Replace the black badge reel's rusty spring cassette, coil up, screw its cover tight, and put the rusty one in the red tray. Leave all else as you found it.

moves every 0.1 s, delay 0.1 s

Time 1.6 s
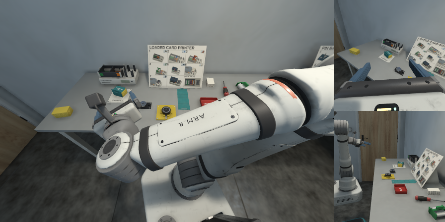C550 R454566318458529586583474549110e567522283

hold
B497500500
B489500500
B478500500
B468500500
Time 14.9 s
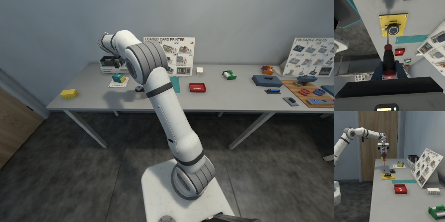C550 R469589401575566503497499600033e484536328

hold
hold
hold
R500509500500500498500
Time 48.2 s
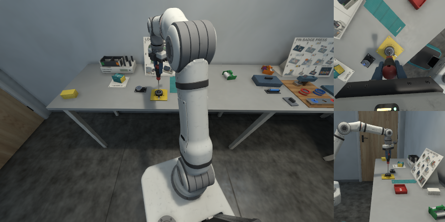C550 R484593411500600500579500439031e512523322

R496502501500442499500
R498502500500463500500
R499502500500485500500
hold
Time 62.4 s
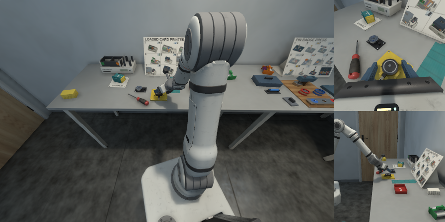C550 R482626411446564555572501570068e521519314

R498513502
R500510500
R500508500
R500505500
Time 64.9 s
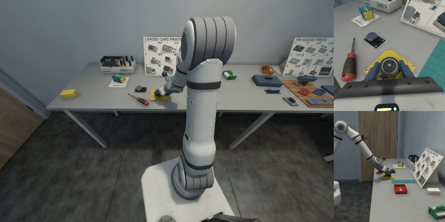C550 R481631412446564555572501570057e520522319

hold
R500495500
R500492500
R500492499
R500495500
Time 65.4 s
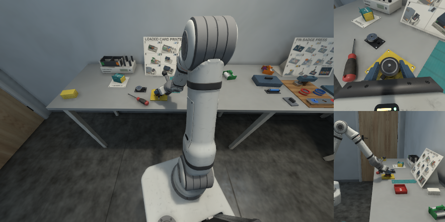C550 R481629412446564555572501570057e520521318

R500497500
hold
hold
hold
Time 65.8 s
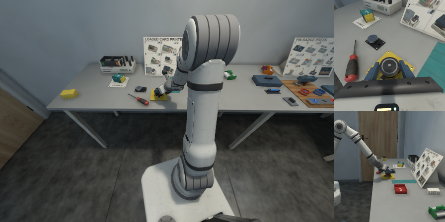C550 R481628412446564555572501570057e520520317

R506497487501501500500
R514494473501503500500
R523494458500506500500
R530499451499508500500
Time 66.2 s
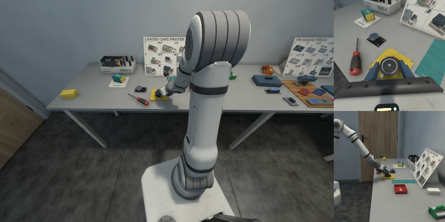C550 R484626405448563557574500567057e521518312

R538504451500509500500
R544507462500510500500
R542511496500510500500
R535514529499509500500
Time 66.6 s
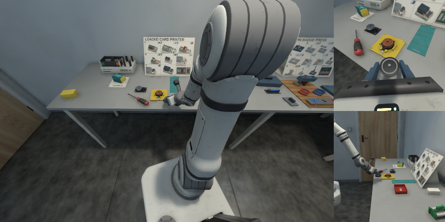C550 R501627388456562564582500557057e525514297

R524518544499507499500
R513517539500505499500
R505515523501503500500
R501513509
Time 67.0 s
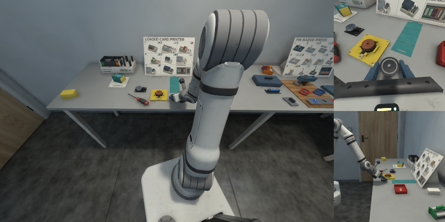C550 R509634403462563567587500550057e528518311

R501508501500501500500
R500503499
hold
hold
R500500500500500500500
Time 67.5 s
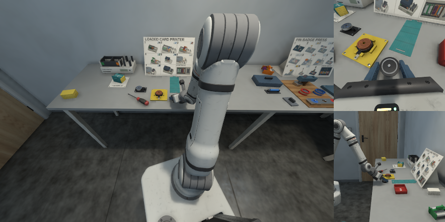C550 R509637404462563568588500548057e528520316

hold
hold
hold
R500500500500500500511
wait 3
R500496500
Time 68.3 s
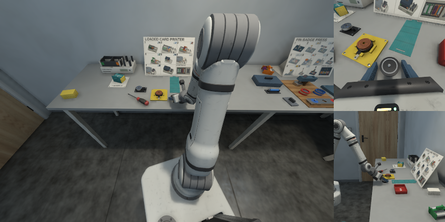C550 R509637404462563568588500548068e528520315

R500488500500499499500
R494478501500498499500
R481471505500494500500
R466471509500490500500
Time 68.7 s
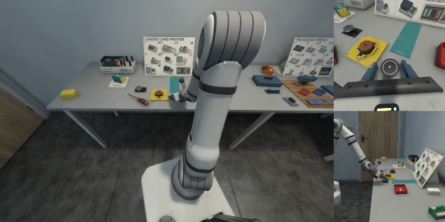C550 R509632404462563568587500550068e528518311

R452479512500486500500
R447488513500485500500
R453497513500488500500
R466501509500492501500
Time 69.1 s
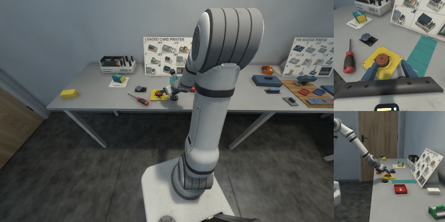C550 R491623408451563560577500564068e523517310

R482502504500496501500
hold
hold
hold
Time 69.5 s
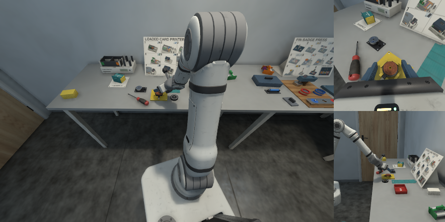C550 R482624411446563556572500570068e521519313

hold
R498508503
R496516506
R496518505
R499513502
